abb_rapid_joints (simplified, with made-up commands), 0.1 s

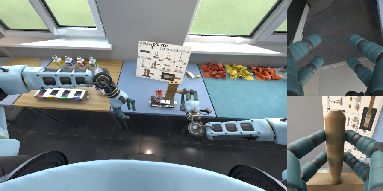R joints 73 60 -128 130 -42 -85 -60, 472 -220 246, 99 -3 -11, -11 0 -99, 19, tips 18 -17 131, 19 18 131, -19 18 131, -19 -17 130. L joints 97 53 -113 122 -74 58 29, 345 100 221, -20 -37 -91, 87 -50 1, 35, tips 18 25 132, 19 -26 131, -19 -26 131, -19 26 131. Torso joints 816. Base. Camera 124 3 705, 56 4 -83, 6 -100 0
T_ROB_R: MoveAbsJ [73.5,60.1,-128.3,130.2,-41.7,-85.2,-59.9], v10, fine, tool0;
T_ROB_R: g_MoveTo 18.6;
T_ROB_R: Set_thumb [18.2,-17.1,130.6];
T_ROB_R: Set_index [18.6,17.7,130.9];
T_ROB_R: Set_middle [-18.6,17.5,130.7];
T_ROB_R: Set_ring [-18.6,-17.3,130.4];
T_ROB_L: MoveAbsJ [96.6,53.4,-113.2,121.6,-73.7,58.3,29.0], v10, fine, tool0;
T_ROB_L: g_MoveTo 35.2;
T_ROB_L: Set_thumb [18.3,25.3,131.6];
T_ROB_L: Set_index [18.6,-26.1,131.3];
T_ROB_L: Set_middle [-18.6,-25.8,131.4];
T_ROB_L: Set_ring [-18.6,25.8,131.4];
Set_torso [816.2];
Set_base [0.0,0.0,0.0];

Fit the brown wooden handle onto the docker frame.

T_ROB_R: MoveAbsJ [67.8,59.7,-126.6,126.5,-51.1,-87.0,-57.5], v300, fine, tool0;
T_ROB_R: g_MoveTo 4.1;
T_ROB_R: Set_thumb [18.3,-2.8,125.3];
T_ROB_R: Set_index [18.6,-6.3,119.6];
T_ROB_R: Set_middle [-18.6,-6.5,118.9];
T_ROB_R: Set_ring [-18.6,5.5,120.2];
T_ROB_L: MoveAbsJ [96.7,53.4,-113.2,121.6,-73.6,58.4,29.0], v10, fine, tool0;
T_ROB_L: g_MoveTo 35.1;
T_ROB_L: Set_index [18.6,-26.7,131.4];
T_ROB_L: Set_middle [-18.6,-25.8,131.5];
T_ROB_L: Set_ring [-18.6,25.8,131.5];
Set_base [0.2,0.2,0.0];
